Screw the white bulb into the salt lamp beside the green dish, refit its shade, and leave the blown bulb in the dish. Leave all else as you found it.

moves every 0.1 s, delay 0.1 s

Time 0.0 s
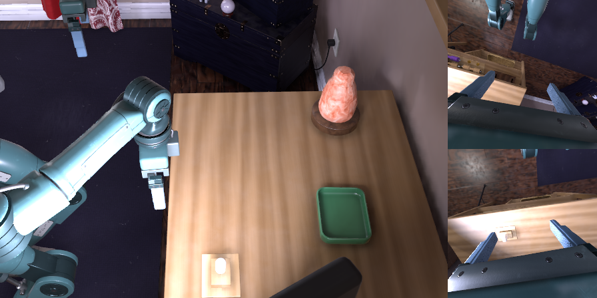C549 R471715416499600500489500599110e420671363 L424699507500600500488500599110e405661577

hold
B502500497
B506502487
B512503474
B519504462
B524505451
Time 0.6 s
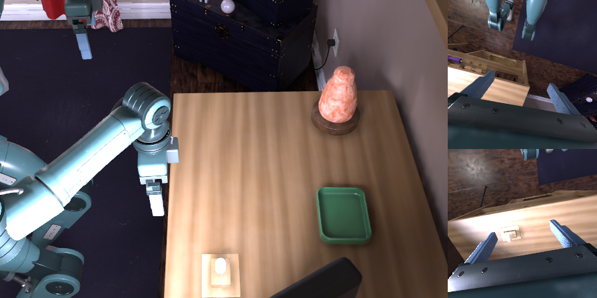C549 R471715411499600500494500600110e418671361 L429699504500600500493500600110e411661576

B529506441
B532507434
B536507427
B538507423
B539507422
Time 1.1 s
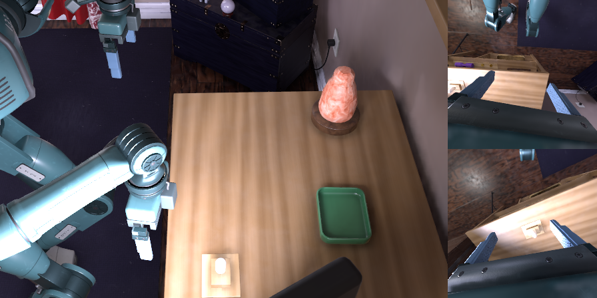C549 R470715384499600500521500598110e405671349 L454699485500600500520500598110e458661558

B538507423
B536507427
B533506432
B530506438
B525505447
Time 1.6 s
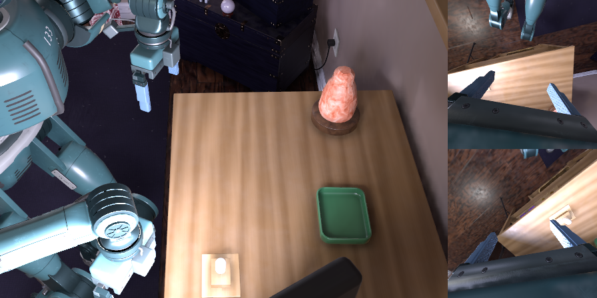C549 R462715358499600500546500589110e390671342 L473699460500600500545500589110e495661529

B521505456
B515503469
B509502481
hold
hold
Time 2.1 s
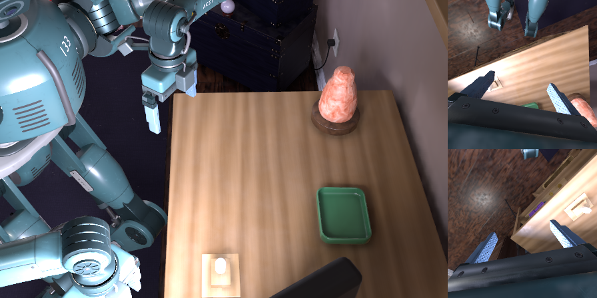C549 R456715348499600501555500584110e383671340 L478699449500600500554500584110e508661516

hold
hold
hold
hold
L509501505
L520503511499500499497
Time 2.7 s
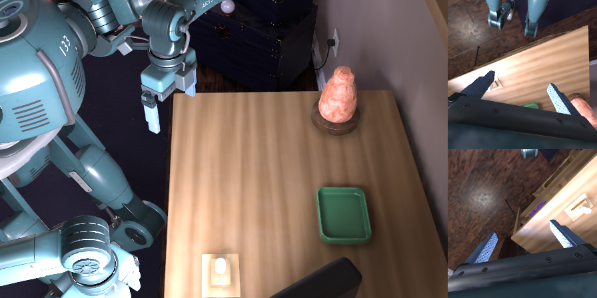C549 R456715349499600500555500584110e383671340 L478699449500600500554500584110e508662517

L532505519499500498500
L540506524498500497495
L545507526498500497500
L547507527499500497500
L548507528499500497500
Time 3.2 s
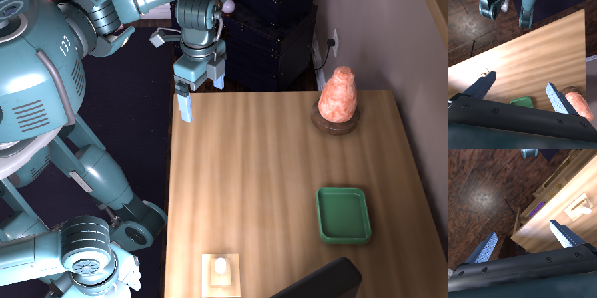C549 R456715349499600500555500584110e383671340 L497702460504600497554501584105e506669535

L549508528498500496495
L547507528498500496500e489508528
L547507527498500497500
L548506527498500497500
L549507528499500497496
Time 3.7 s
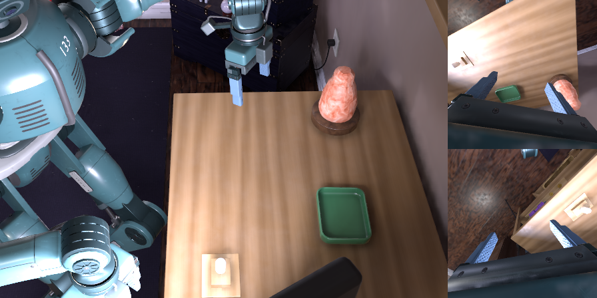C549 R456715349499600500555500584110e383671340 L520705474509599494554501584100e502674547

L549507528499500496500
L547507527498500496500
L547507527498500496500
L548507528499500497495e498500503
L548507527499500497500
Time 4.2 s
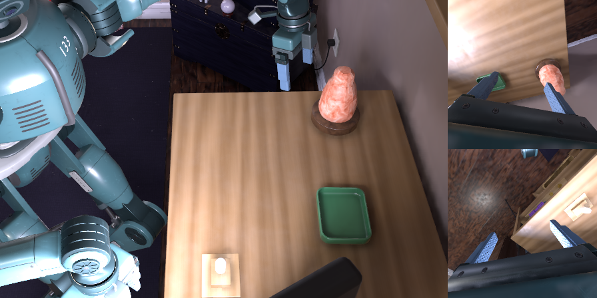C549 R456715349499600500555500584110e383671340 L548709490514598490554500584092e499678554

L547507526498500496500
L545507525498500497500
L542506524498500497497
L533504517499500497500
L522503511
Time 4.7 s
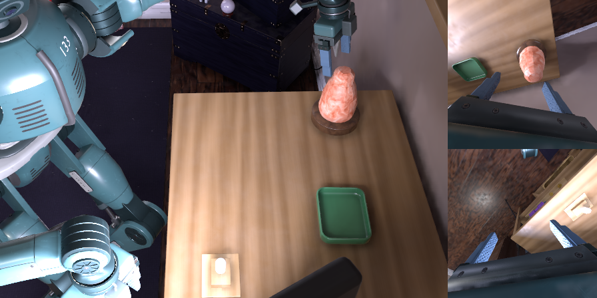C549 R456715349499600500555500584110e383671340 L572713505519597487554501584088e501679550

L512501504
hold
L500499499
hold
hold
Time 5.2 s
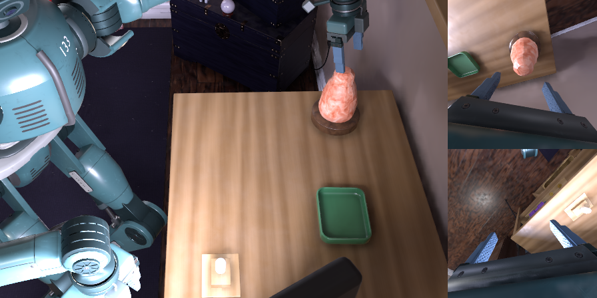C549 R456715349499600500555500584110e383671340 L576713506520597487554500584088e502679549

hold
L499509499500500500495
L499519500500500500487
L499528500
L500530500499500500494
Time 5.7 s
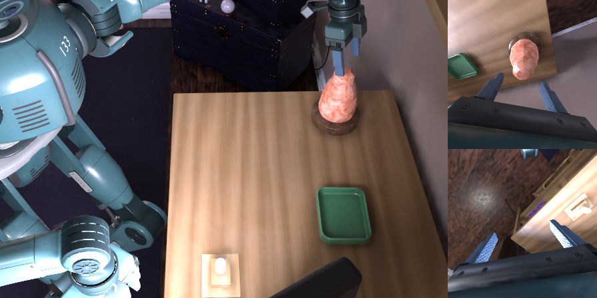C549 R456715349499600500555500584110e383671340 L576718506520597487554500584075e501680550

L500526500
L500519500
L499510500
hold
L500500500
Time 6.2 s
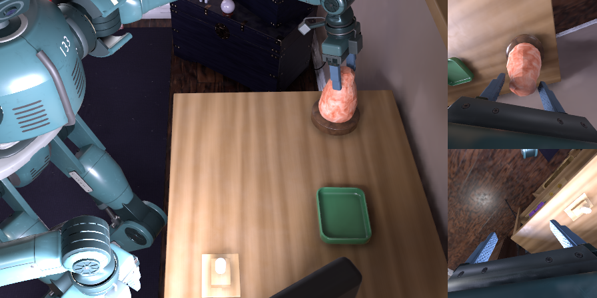C549 R456715349499600500555500584110e383671340 L576729506520597487554500584070e500684551

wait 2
L500500500500500500460
L500500500500500500460
L500500500500500500460
L500500500500500500460
L499500499500500500490
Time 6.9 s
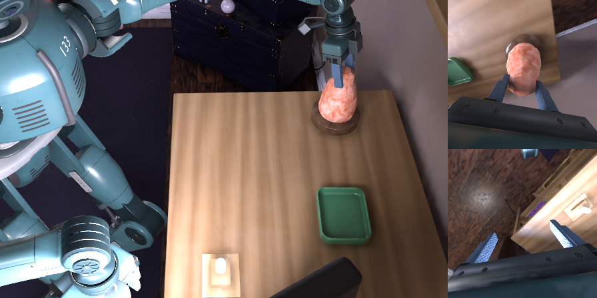C549 R456715349499600500555500584110e383671340 L576729507520597487554500584053e500684551

L499500499500500500490
L500500499500500500490
Le500497499
hold
hold
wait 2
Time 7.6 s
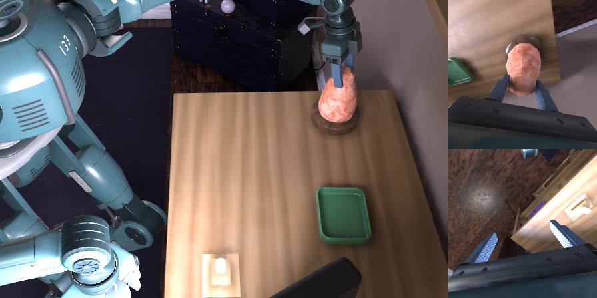C549 R456715349499600500555500584110e383670340 L576729507520597487554500584053e500683551

hold
L500491499
L500480499
L500464499
L498452500
L494451500
